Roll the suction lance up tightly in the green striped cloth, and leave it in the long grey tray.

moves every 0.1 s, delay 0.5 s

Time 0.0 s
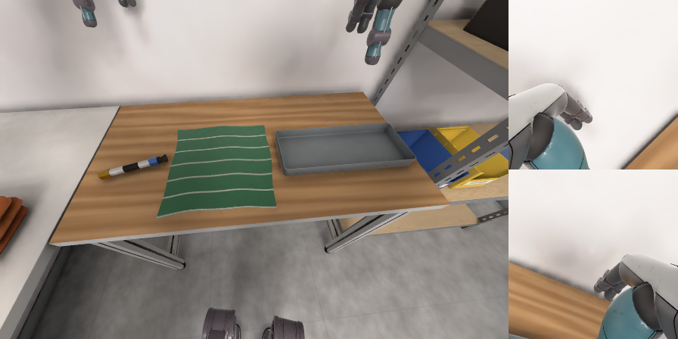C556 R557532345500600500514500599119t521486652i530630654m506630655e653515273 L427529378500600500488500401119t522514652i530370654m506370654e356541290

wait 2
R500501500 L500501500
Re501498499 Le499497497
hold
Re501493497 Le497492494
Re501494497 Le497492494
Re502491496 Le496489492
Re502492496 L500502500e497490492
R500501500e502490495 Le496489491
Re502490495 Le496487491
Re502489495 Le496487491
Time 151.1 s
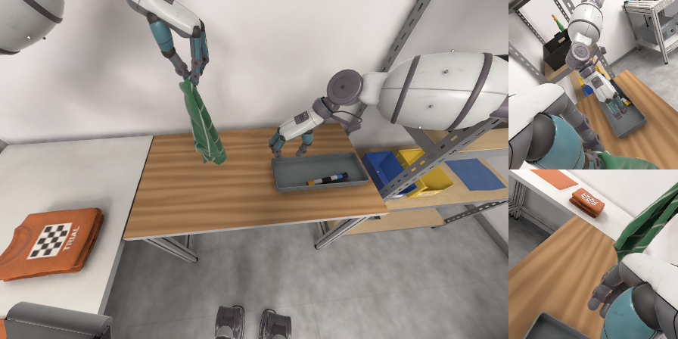C556 R537620349499600499400499493048t521523653i530592654m506592654e648534288 L468557360500600500400500493000t520452654i530435655m506443653e357538297

hold
hold
hold
hold
hold
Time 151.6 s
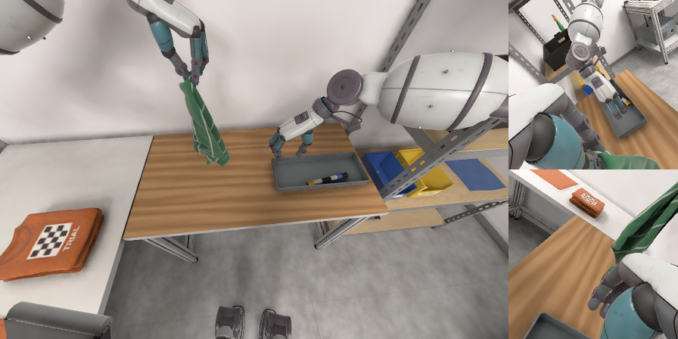C556 R537620349499600499400499493048t521523653i530592654m506592654e648534288 L468557360500600500400500493000t520452654i530435655m506443653e357538297

hold
hold
hold
hold
hold
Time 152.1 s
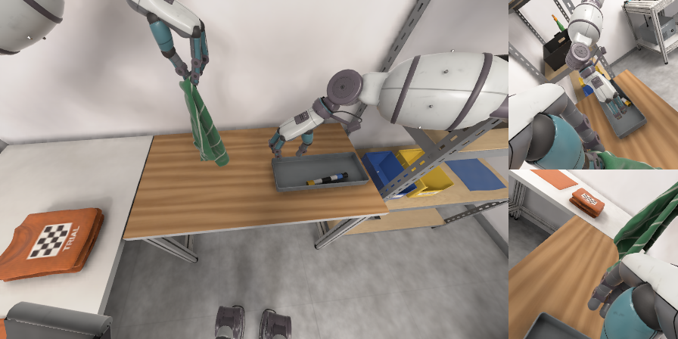C556 R537620349499600499400499493048t521523653i530592654m506592654e648534288 L468557360500600500400500493000t520452654i530435655m506443653e357538297

hold
hold
hold
hold
hold
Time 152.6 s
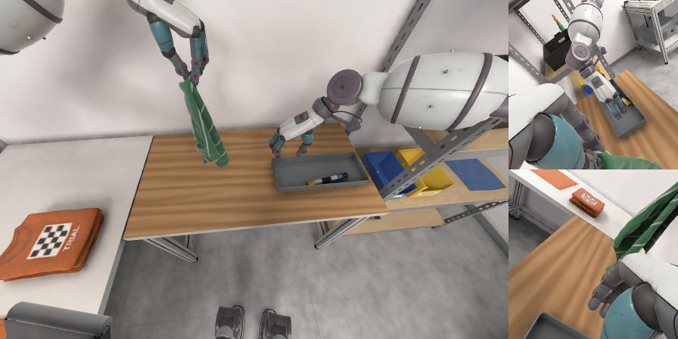C556 R537620349499600499400499493048t521523653i530592654m506592654e648534288 L468557360500600500400500493000t520452654i530435655m506443653e357538297

hold
hold
hold
hold
hold
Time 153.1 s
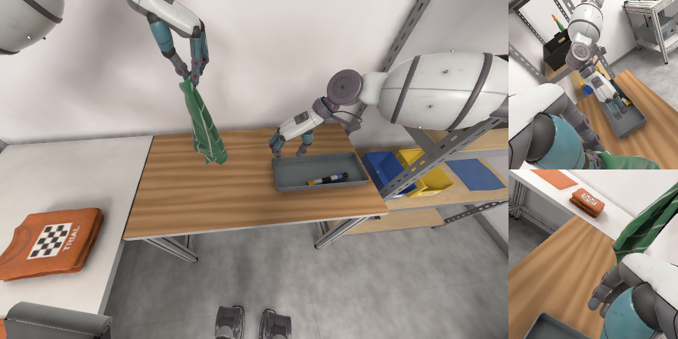C556 R537620349499600499400499493048t521523653i530592654m506592654e648534288 L468557360500600500400500493000t520452654i530435655m506443653e357538297

hold
hold
hold
hold
hold
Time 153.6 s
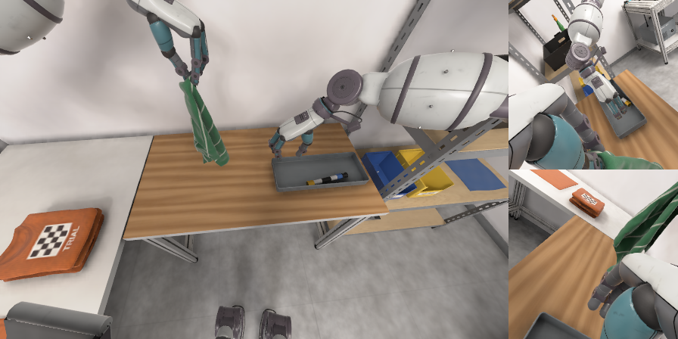C556 R537620349499600499400499493048t521523653i530592654m506592654e648534288 L468557360500600500400500493000t520452654i530435655m506443653e357538297

hold
hold
hold
hold
hold
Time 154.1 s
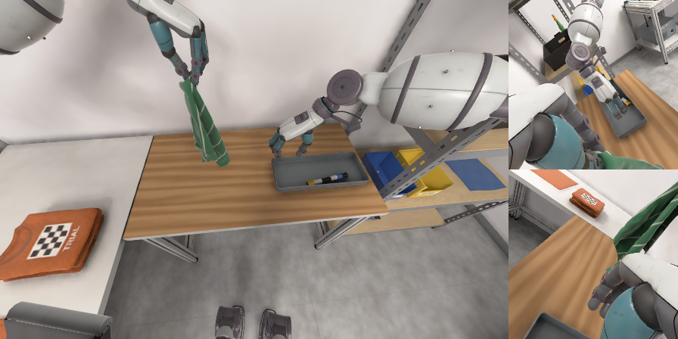C556 R537620349499600499400499493048t521523653i530592654m506592654e648534288 L468557360500600500400500493000t520452654i530435655m506443653e357538297

hold
hold
hold
hold
hold
